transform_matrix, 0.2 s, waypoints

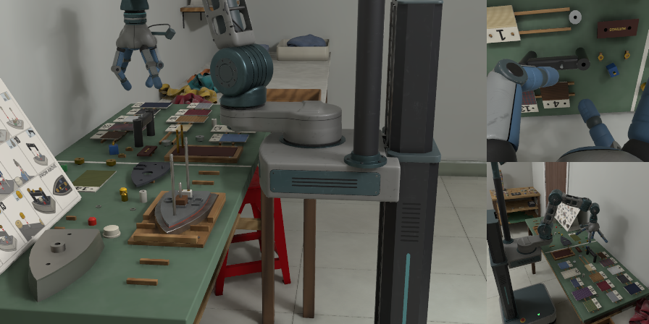R 541 -191 173, 1 -1 -100, 75 66 1, 41, tips 0 -28 157, 124 0 138, 0 32 158, -124 0 138. Base. Camera -12 1470 493, 15 -94 -31, -99 -15 -2
matrix: -0.656 0.754 0.013 0.541 0.754 0.656 -0.007 -0.191 -0.013 0.005 -1.000 0.173; gripper: 0.041; thumb: 0.000 -0.028 0.157; index: 0.124 0.000 0.138; middle: 0.000 0.032 0.158; ring: -0.124 0.000 0.138
base: 0.000 0.000 0.000

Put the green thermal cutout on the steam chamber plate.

matrix: -0.623 0.782 0.012 0.540 0.782 0.623 -0.007 -0.168 -0.013 0.005 -1.000 0.160; gripper: 0.028; thumb: 0.000 -0.019 0.154; index: 0.121 0.000 0.140; middle: 0.000 0.019 0.153; ring: -0.122 0.000 0.140
